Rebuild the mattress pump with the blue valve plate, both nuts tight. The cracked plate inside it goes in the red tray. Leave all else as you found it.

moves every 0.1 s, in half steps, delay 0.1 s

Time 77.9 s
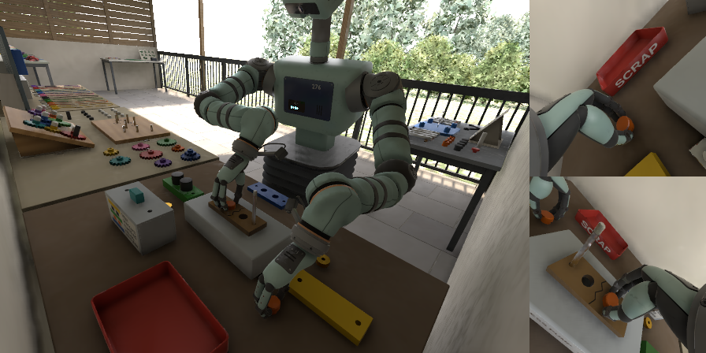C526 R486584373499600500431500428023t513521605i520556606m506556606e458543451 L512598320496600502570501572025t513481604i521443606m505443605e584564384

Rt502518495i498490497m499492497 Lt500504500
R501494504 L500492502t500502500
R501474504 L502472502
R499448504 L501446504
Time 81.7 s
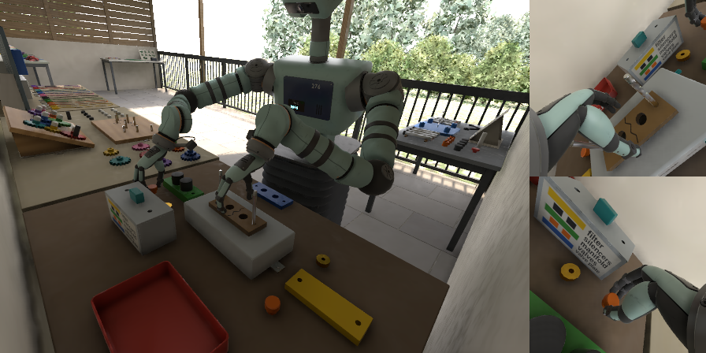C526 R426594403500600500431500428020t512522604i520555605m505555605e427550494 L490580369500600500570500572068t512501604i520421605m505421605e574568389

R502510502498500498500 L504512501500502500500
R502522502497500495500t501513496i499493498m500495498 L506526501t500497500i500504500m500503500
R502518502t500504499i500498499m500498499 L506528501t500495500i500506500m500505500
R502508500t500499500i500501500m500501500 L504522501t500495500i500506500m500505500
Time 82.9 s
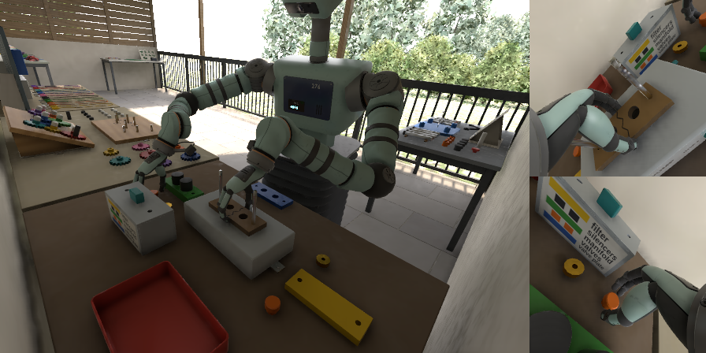C526 R426598403502600499431500428038t513514604i520564605m505564605e427552495 L490587368500600500570500571050t513492604i520429605m505429605e576570390

R502494500m501501500 L502494502
R502478500 L502474502t501483498i499511499m500509498
R502460502 L502450502
R503444503 L503426503
R502436502 L503410503
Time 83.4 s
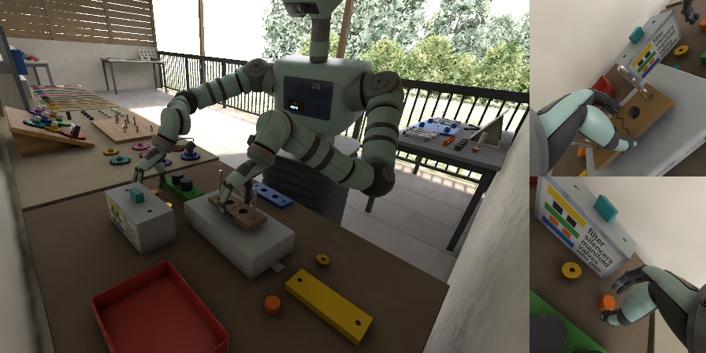C526 R426594403502600499431500428038t513514604i520565605m506565605e427550495 L490582368500600500570500571049t513491605i520430605m506430605e575568389

R502444500 L502406502
R504458501 L502410502
R502478502 L503428503
L503448503500500498500
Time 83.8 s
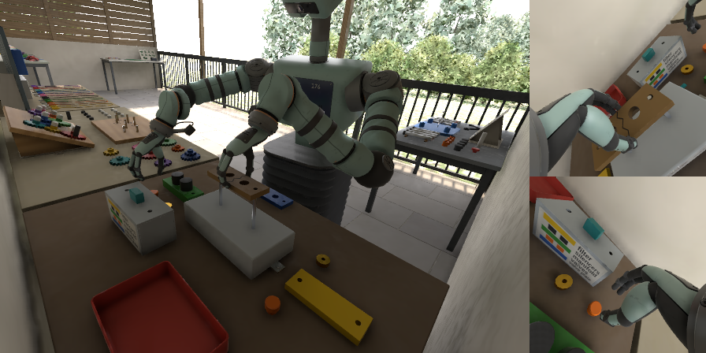C526 R426583403502600499431500428038t513514604i520565605m506565605e425545494 L490563369500600500570500571049t513491605i520430605m506430605e570559385

R502496500 L502472500
hold
L502496500
hold
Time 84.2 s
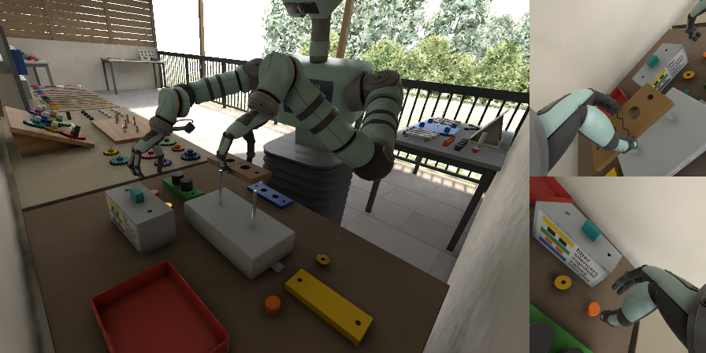C526 R426582403502600499431500428038t513514604i520565605m506565605e425545494 L490556369501600500570500571049t513492605i520430605m506430605e568555383

hold
B499503494
B498508482
B497513470
B496518459
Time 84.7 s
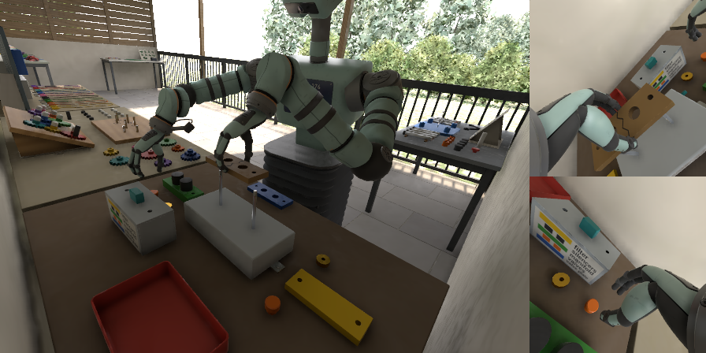C526 R425583406502600499429500430038t513514604i520565605m506565605e426545496 L488556370501600500572500569049t513492605i520430605m506430605e566555382

B494523449
B493527440
B493530433
B493533429
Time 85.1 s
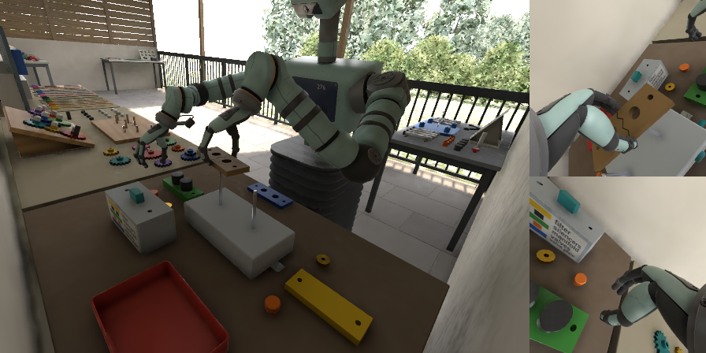C526 R421582423502600498419500441038t513514604i520565605m506565605e437545512 L479556378501600500582500558049t513492605i520430605m506430605e558555378

B493534426
B493534425
B493533426
B493531430
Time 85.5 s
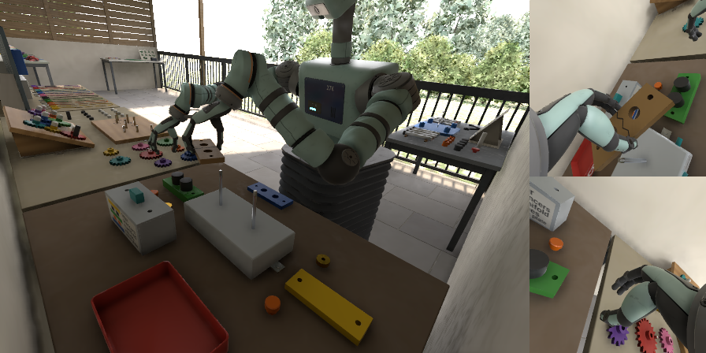C526 R421582448501600498408500461038t513514604i520565605m506565605e456545532 L467556391501600500593500538049t513492605i520430605m506430605e544555374

B494529435
B494526443
B495522452
B496517463
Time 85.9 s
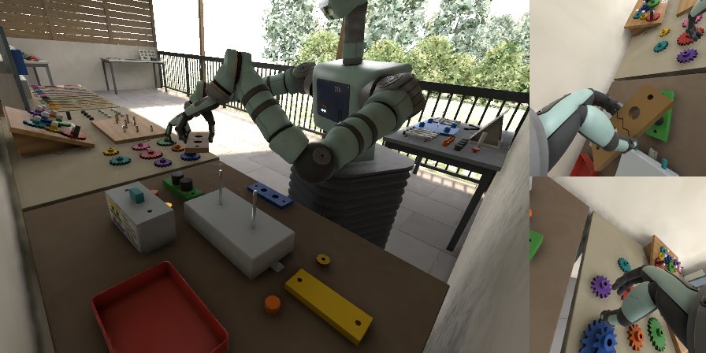C526 R426582471501600498402500480038t513514604i520565605m506565605e477545546 L459556406500600500598500518049t513492605i520430605m506430605e531555374

B497512474
B498506486
hold
hold
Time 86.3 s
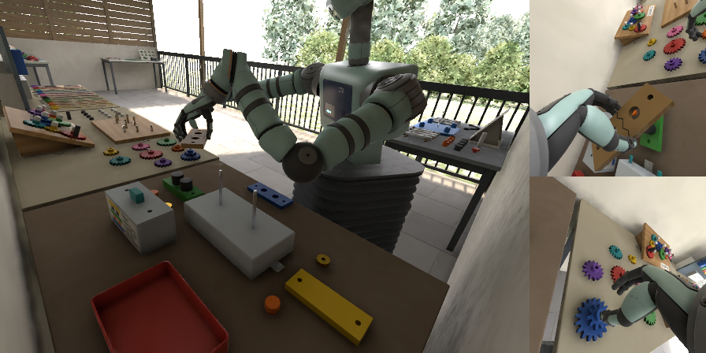C526 R429582479501600498401500489038t513514604i520565605m506565605e486545550 L457556412500600500599500510049t513492605i520430605m506430605e526555374

hold
hold
hold
R522498484500496500500t500497500i500503500m500503500 L506502475500496500500
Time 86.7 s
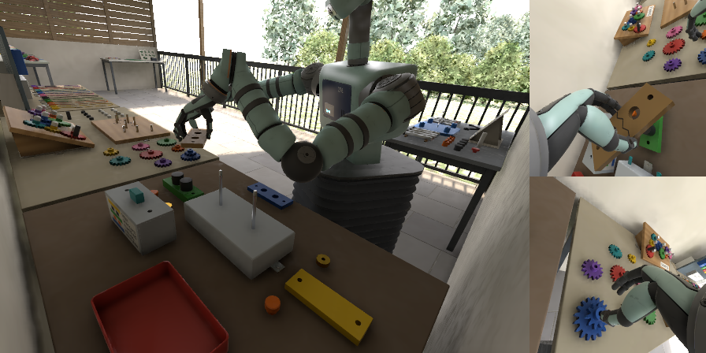C526 R429583480501600498401500489038t513514604i520565605m506565605e486545550 L457556412500600500599500510049t513492605i520430605m506430605e526555374

R544502469500490500500t500492500i500509500m500508500 L507510448500490500500
R564506450502486500500t500487500i500514500m500513500 L511516423500486500500
R579508439502482500500t500488500i500512500m500512500 L513520404500482500500
R584506434500480500500 L512522398500480500500
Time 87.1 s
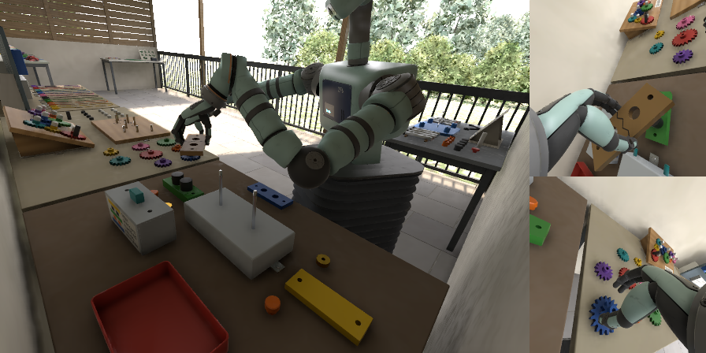C526 R437584473501600498402500482053t513507605i520573606m506572605e486546549 L458559402501600500599499517049t513492605i520430605m506430605e531556369

R584508434500480500500 L512522396500482502500e542518466
R583508436500480500500 L512522396500482502500
R585510437500480500500 L512524398498480500500
R585510437500480500500 L512524398498480500500
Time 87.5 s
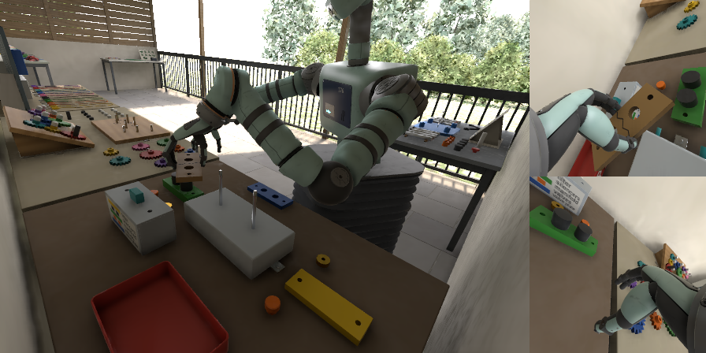C526 R456586459500600499405500467068t512499604i520580606m506580605e485551541 L460565379500600501595500530049t513492605i520430605m506430605e540560360

R583508436500480498500 L512522398500480500500
R586508435500480498500 L512522398500480502500
R585508437500480500500 L512522398498480502500
R583508436500480500500 L512522398498480500500
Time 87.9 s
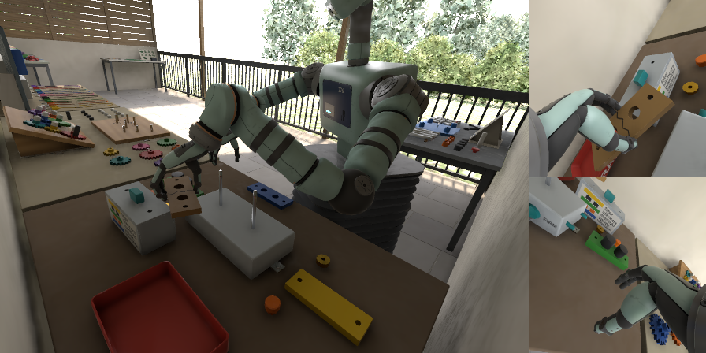C526 R474589444500600500412500453068t512499604i520580606m506580605e485556529 L462571356500600501589500545049t513492605i520430605m506430605e549560354

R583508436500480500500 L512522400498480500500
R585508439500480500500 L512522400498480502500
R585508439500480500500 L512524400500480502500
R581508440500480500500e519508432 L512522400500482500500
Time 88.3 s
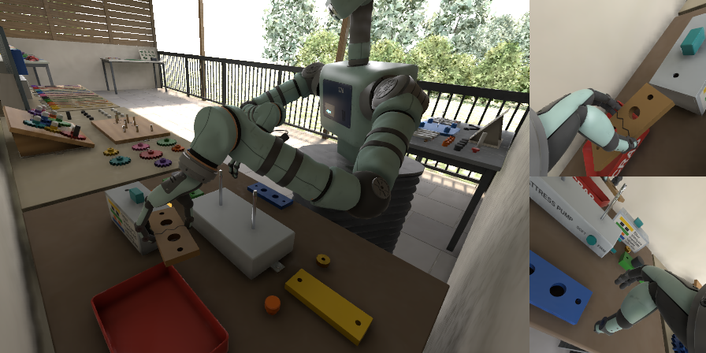C526 R493591430500600500420500440068t512499604i520580606m506580605e488560514 L464577333500600500582500558049t513492605i520430605m506430605e553559350

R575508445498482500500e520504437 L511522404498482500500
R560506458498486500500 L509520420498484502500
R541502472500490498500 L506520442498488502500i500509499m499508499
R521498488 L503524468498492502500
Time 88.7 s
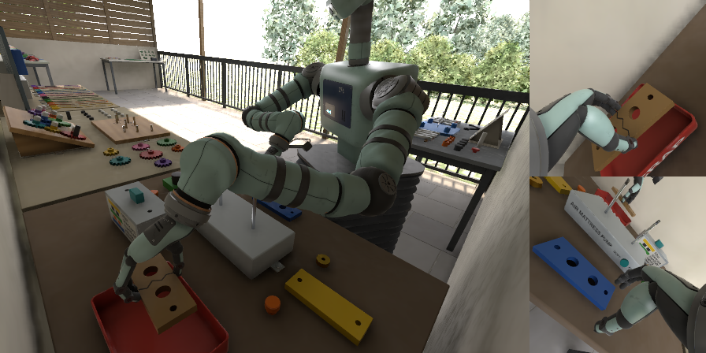C526 R509594417499600500428500430068t512499604i520580606m506580605e492562500 L467583311500600501573499568049t513492605i520430605m506430605e553555348

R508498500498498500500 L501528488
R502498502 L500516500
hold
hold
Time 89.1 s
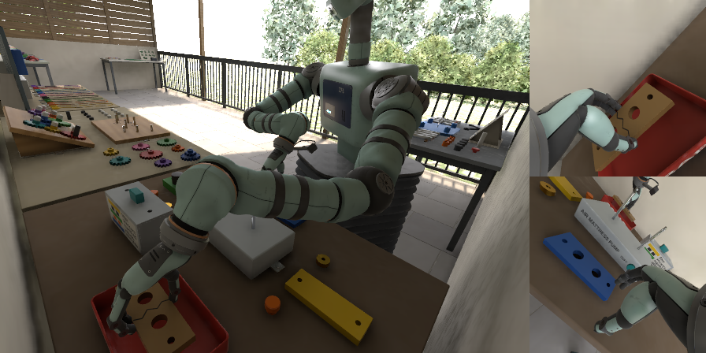C526 R511594415500600500430500429068t512499604i520580606m506580605e493562498 L467589306500600500571500571049t513492605i520430605m505430605e553556349

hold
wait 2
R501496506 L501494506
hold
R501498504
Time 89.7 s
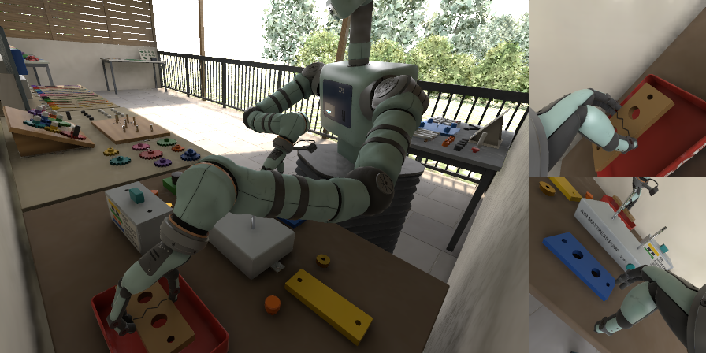C526 R511594416500600500430500429068t512499604i520580606m506580605e493562498 L467589306500600500571501571049t513492605i520430605m505430605e553556349

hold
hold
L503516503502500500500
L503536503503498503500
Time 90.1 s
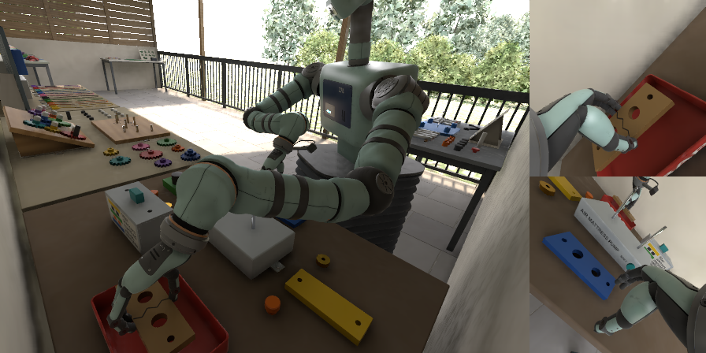C526 R511594416500600500430500429068t512499604i520580606m506580605e493562498 L467589306499600500571500571049t513492605i520430605m505430605e553556349

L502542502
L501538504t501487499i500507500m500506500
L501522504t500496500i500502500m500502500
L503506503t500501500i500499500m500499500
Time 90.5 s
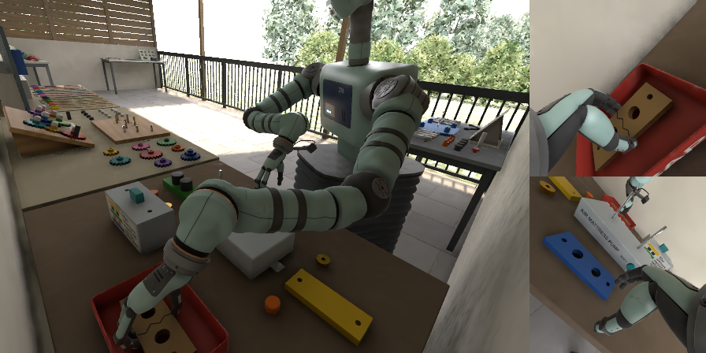C526 R511594416500600500430500429068t512499604i520580606m506580605e493562498 L467599307499600502570500571049t513492605i520430605m505430605e553559350

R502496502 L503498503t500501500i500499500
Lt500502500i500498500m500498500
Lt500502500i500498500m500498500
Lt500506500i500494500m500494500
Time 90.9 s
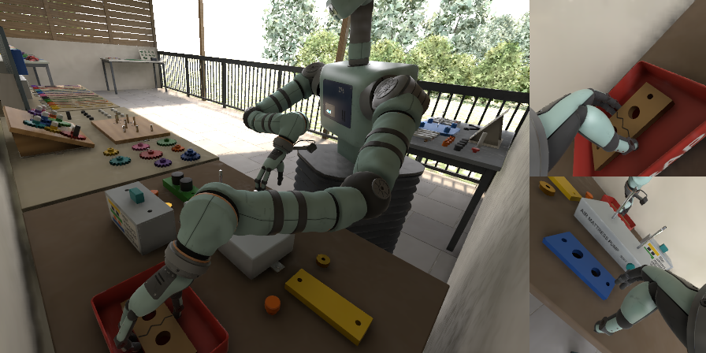C526 R511594416500600500430500429068t512499604i520580606m506580605e493562498 L467600307498600501570500571053t513494605i520428605m505428605e553559351

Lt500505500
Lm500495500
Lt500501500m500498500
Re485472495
